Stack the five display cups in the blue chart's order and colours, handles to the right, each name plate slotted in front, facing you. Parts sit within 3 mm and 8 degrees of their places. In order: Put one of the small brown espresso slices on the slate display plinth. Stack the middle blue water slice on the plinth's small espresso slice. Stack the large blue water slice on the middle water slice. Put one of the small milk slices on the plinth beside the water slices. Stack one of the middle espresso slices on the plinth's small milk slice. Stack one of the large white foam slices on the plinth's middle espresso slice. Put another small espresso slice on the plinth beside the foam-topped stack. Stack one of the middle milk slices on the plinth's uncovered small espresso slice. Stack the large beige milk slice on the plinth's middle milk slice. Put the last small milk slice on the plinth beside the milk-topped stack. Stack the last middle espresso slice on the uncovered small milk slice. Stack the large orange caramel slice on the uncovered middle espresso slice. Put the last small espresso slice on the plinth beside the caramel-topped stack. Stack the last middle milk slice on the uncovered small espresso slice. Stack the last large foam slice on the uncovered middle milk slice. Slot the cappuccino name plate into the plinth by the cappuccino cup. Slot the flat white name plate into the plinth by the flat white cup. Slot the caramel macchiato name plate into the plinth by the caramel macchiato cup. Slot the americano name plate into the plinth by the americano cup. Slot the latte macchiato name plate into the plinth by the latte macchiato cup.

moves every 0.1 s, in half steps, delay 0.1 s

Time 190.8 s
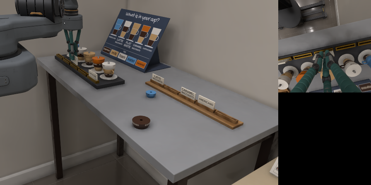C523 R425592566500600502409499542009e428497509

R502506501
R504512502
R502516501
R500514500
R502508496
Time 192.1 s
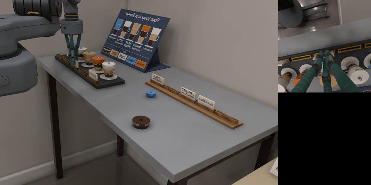C523 R426598566502600497409503542009e427503513

hold
hold
hold
hold
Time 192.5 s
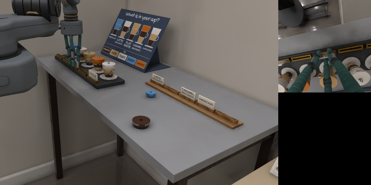C523 R426599566503600496409504542032e426504513

hold
hold
hold
R500484500
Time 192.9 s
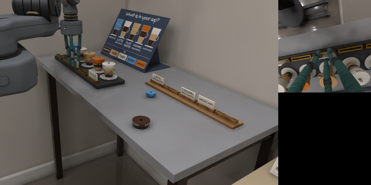C523 R426599566503600496409504542031e426504513

R503464499
R519440489
R538428477500500500540
R562436462499500502540
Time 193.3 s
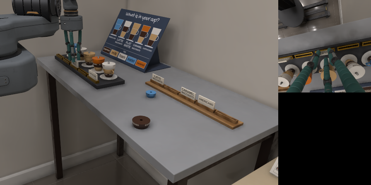C523 R427591565503600497409504542032e427498511

R578456452499500502540
R589472448499500502540
R592480446500500500540
R593488444500500500540
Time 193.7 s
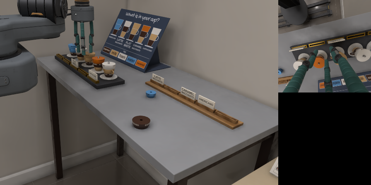C523 R443580555502600497409503542054e438486502

R590492445499500502533
R592496446
R595498445
R595500445500498500500
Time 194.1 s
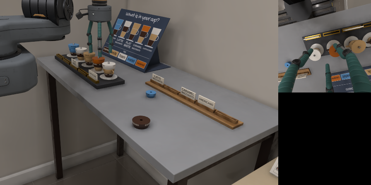C523 R463578543502600498409503542090e452480492

R593500444
R592500446
R594500446
R594500446500500500500
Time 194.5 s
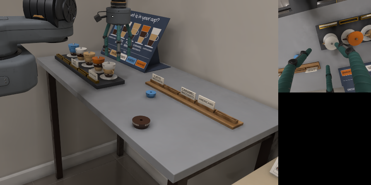C523 R484578531501600498409502541096e464478483

R593500444e555508458
R593500444500500500500
R592500446
R593502448502500501500
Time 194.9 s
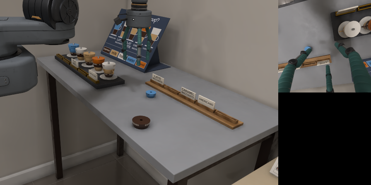C523 R504578518501600498409502541096e476479474

R592504446
R593504444
R595506445
R594512446500500500500
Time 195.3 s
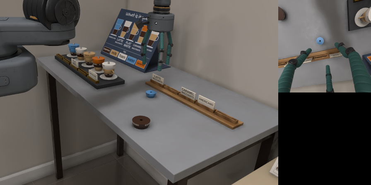C523 R524579507500600499409500541096e487482467

R591516447
R585524451
R573530456501500498500
R547534472
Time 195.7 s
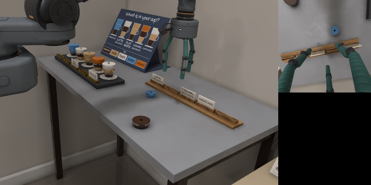C523 R544582495499600499409500541096e499492462

R524534488
R507528499
R502520501
R502510501
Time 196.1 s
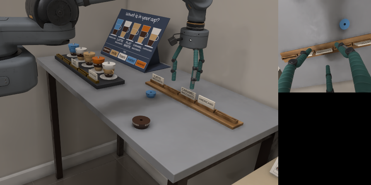C523 R551589491499600499409500540096e504499460

R500504500
hold
hold
hold
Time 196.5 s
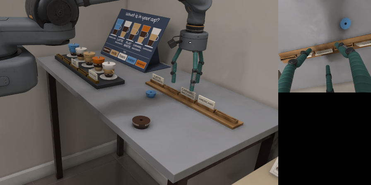C523 R551591491500600500409500541096e504499460

R502510501500500500460
R504524502500500500460
R504538502500500500460
R502544501502500501460
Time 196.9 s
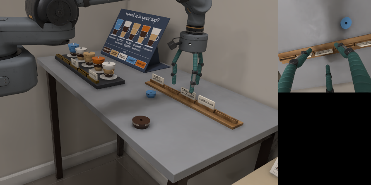C523 R551593491500600500409500541090e504501461

R502534501502500501460
R500520500501500498466
hold
R500502500
